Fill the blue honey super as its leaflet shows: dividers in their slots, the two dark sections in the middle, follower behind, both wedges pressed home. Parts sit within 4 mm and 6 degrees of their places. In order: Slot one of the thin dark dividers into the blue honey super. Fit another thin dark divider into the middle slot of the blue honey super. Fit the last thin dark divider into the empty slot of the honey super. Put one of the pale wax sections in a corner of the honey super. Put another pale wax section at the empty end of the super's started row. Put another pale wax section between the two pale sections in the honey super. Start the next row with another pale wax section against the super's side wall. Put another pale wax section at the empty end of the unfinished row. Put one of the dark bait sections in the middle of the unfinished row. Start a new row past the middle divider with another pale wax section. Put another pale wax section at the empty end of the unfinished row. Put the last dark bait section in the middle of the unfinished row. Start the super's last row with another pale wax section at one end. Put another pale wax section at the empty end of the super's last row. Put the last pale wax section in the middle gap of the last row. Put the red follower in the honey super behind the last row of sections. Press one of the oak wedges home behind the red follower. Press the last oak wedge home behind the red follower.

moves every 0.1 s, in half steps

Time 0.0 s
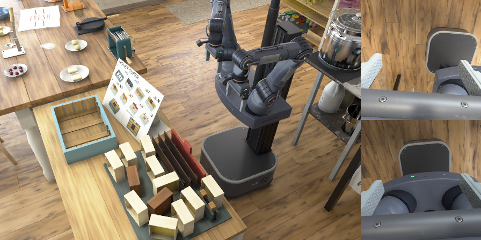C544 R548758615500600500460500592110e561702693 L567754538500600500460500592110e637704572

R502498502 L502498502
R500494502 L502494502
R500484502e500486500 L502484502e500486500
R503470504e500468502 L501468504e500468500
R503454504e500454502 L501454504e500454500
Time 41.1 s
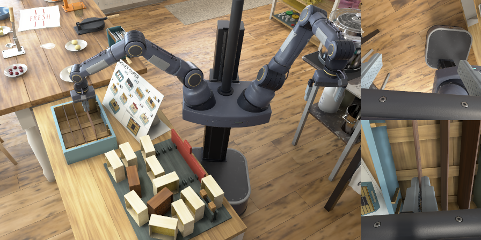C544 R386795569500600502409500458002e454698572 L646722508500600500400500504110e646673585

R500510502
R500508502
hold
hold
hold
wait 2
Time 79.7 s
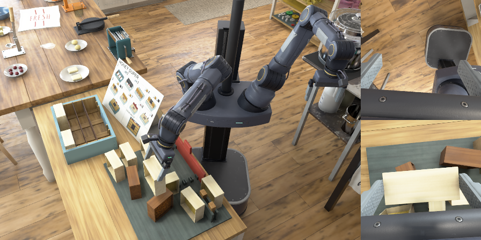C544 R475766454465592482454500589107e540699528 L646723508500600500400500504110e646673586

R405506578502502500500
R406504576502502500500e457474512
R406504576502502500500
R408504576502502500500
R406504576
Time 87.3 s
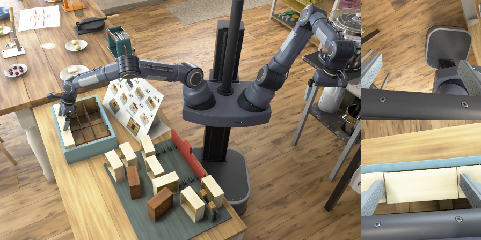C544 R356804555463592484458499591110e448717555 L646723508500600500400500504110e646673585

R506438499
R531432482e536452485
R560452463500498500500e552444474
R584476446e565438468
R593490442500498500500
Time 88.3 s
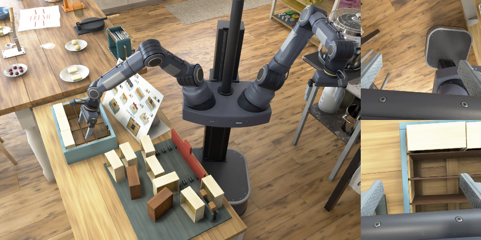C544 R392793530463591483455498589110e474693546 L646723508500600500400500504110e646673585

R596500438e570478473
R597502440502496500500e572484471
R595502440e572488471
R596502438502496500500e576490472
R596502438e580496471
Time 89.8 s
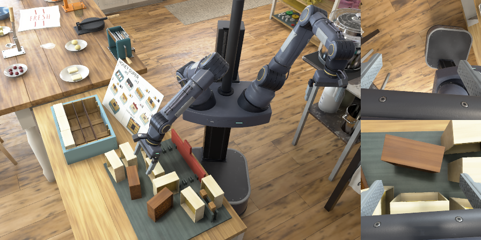C544 R465795480463591483449495586110e538697529 L646723508500600500400500504110e646673586

R595502440500496500500
R595502440
R594502438502498500500
R594502438502496500500
R594502438500496500500
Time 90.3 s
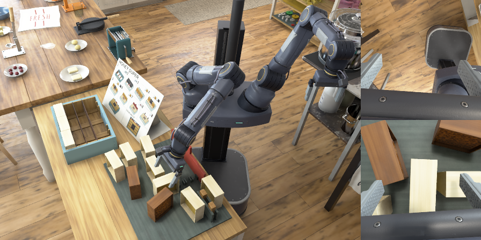C544 R489796464463591483446494584110e555708528 L646723508500600500400500504110e646673586

R594502438500496500500
R594500438e540548497
R594502438500496500500e533550494
R585502444e523546492
R575504452
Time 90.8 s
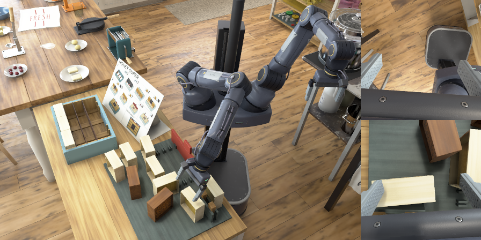C544 R512796448462591483444493583110e564720528 L647723508500600500400500504110e646673586

R551512466500498500500
R527520483
R507516495
hold
hold
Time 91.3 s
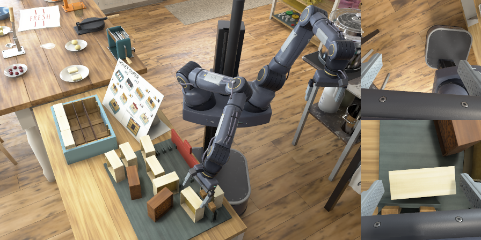C544 R518799444462591483444493582110e565725526 L646723508500600500400500504110e646673586

R498498502
hold
hold
R496500501
R494500501
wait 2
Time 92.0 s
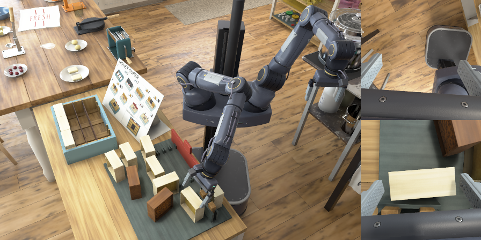C544 R517800444463591482444493582110e565725526 L646723508500600500400500504110e646673586

hold
R496506503
R496514503
R496520503
R496518503
R495512505
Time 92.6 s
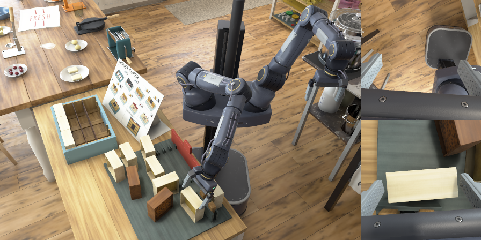C544 R517803444463591482444493582110e565726525 L646723508500600500400500504110e646673586

R495506507500500498500
R497506507493500495500
R497512505488500492500
R498514502491500494500
R498512502
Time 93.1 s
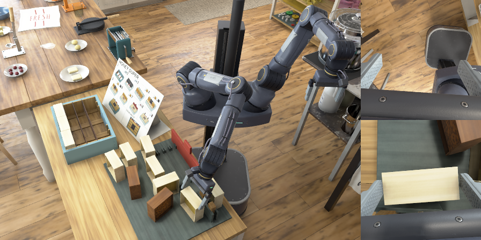C544 R516806445466591478444499583110e565724526 L646723508500600500400500504110e646673586

R498508502
hold
hold
R498498502500500500488
hold
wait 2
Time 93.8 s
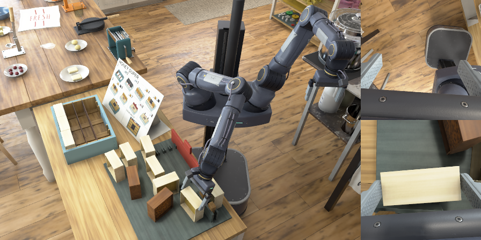C544 R516807445466591478444499583108e565725526 L646723508500600500400500504110e646673586

hold
hold
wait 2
R498464500
R498428500
R498398502e495454519
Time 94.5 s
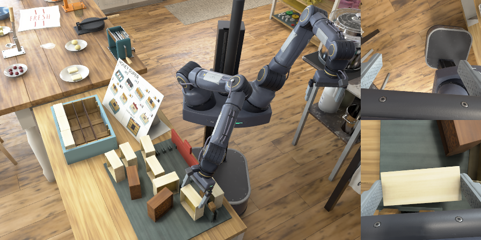C544 R516800445466591477444500583107e565721527 L646723508500600500400500504110e646673586

R495388507e494452521
R482386515e489444526
R463398529e485442527
R438428550500502498500e483442530
R419458568e479446528
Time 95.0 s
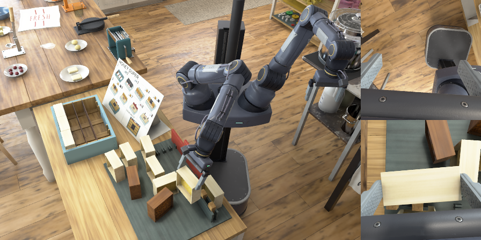C544 R510775451467591477444500583107e562707534 L647723508500600500400500504110e646673586

R410486577502502498500
R407496578502504500500
R405500580
R409500578500504500500
R407500580e457462512
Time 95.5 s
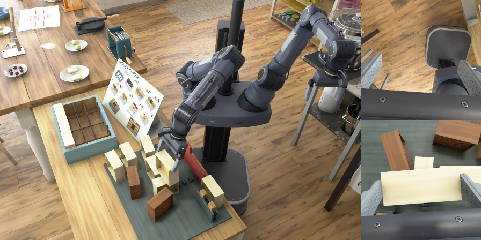C544 R487774470467592478446500584107e554694540 L646723508500600500400500504110e646673586

R405500580502504500500
R407500578
R407500578502504500500
R409502578
R409502578500502498500
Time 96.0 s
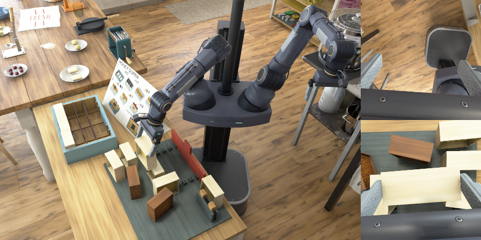C544 R464774490467592480448500585107e539684544 L646723508500600500400500504110e646673586

R409500578500502498500
R407500580502504498500e428478515
R409500578502504500500e429484513
R410500577e426484518
R410500577500502500500
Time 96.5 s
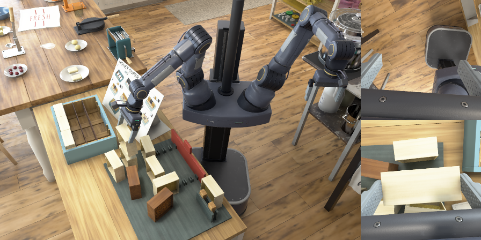C544 R441775510468593481450500586107e519678549 L646723508500600500400500504110e646673586

R407500580502504500500
R407500578
R407500578500504500500
R407500580500504498500
R410500577
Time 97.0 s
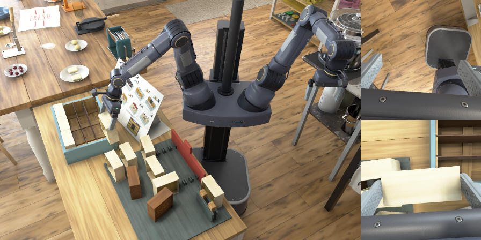C544 R417775530469593483452500588107e498677556 L646723508500600500400500504110e646673586

R410500577502502500500
R410498577500502500500e436522506
R409498578500504500500
R407500580500504500500
R407500580
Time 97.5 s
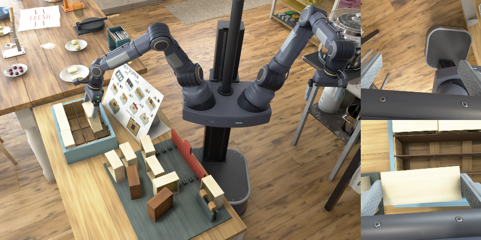C544 R394776549470594484454500589107e480683558 L646723508500600500400500504110e646673585

R407500582500504500500
R409500582502504500500
R409500582
R409500580500502500500
R411500579500504500500
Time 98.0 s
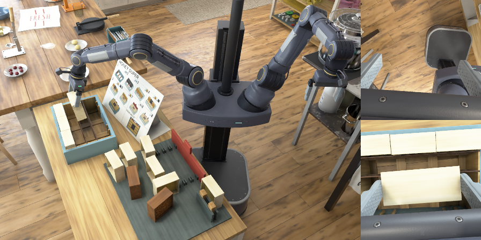C544 R370776569470594485456500590107e460696561 L646723508500600500400500504110e646673585

R418500574
R427500566
R447508546500502502500
R471518528
R490514510e486522501
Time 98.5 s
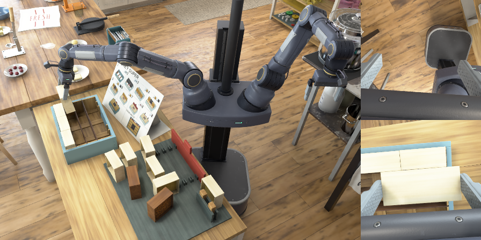C544 R355778583471595486457500590107e446711570 L646722508500600500400500504110e646673585

R499504504
R502498500500500500500
hold
R503498504
hold
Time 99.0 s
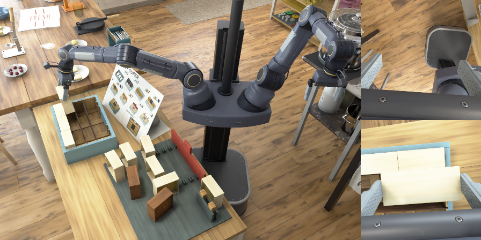C544 R354779584470595486458500591107e445712569 L646722508500600500400500504110e646673585

R507496503
R509498502
R507502503502502500500
R502508502
R502510500500500500500
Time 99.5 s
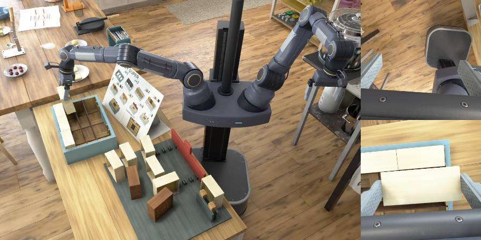C544 R355780584470595488458499591107e446712568 L646722508500600500400500504110e646673585

R502510500
R502508502
R503510504
R502510502
R502510502
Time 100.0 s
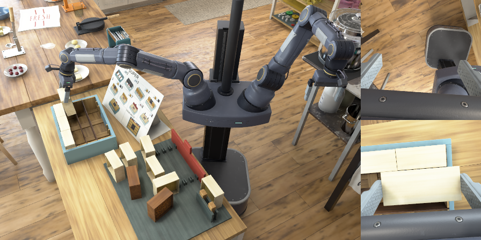C544 R355784584470595487458499591107e445713568 L646722508500600500400500504110e646673585

R502508502
R500508502
R500510500
R500510500
R502508502498500502500
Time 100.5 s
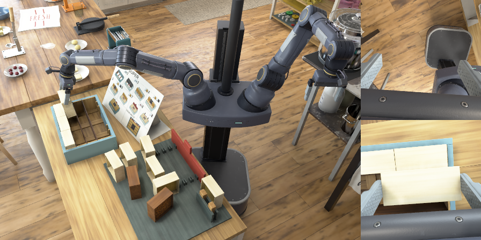C544 R354787584470595487458499591107e444714568 L646722508500600500400500504110e646673585

R505506503
hold
R504500501
hold
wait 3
R504496501
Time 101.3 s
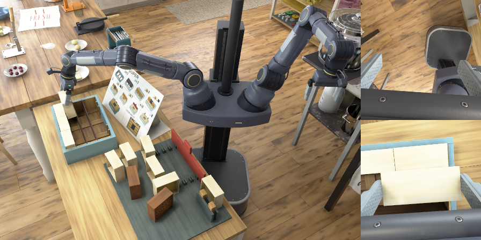C544 R355788584469594486458500591107e445714568 L646722508500600500400500504110e646673585

R506496501
hold
R504496501500500500500
hold
hold
R507506505498500502500
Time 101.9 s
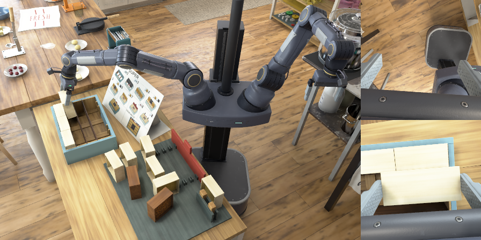C544 R355788584469594486458499591107e445713568 L646722508500600500400500504110e646673585

R509522506497500507500
R512538508496500509500
R510546508497500507500
R507556507
R505562505500500500500
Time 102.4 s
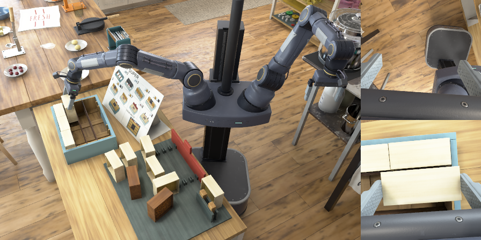C544 R356798585463591483458499591107e445713568 L646722508500600500400500504110e646673585

R503556504
R503544504500500498510
R505526503
R505510503
hold
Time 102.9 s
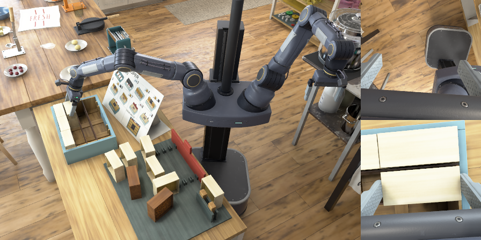C544 R356807585463591483458500591107e442718569 L646722508500600500400500504110e646673585

R505498503502500500500
hold
hold
hold
hold
R500464502e507488493
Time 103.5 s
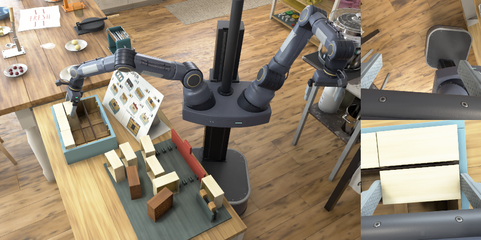C544 R357808585463592484458499591110e443718569 L646722508500600500400500504110e646673585

R506434497
R530432476500500500500
R561458456502500498500
R582478436503500495500
R591492430505500495500
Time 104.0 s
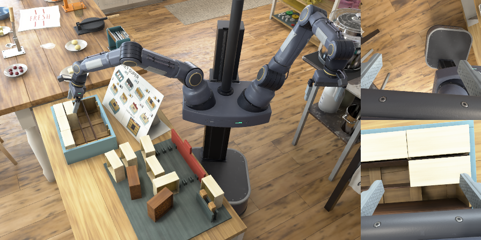C544 R366796577464592485458499591110e452705563 L646723508500600500400500504110e646673585

R596500425505498493500
R597500427e565454464
R593500428503498495500e565460466
R593500428505500495500
R593500428505500493500
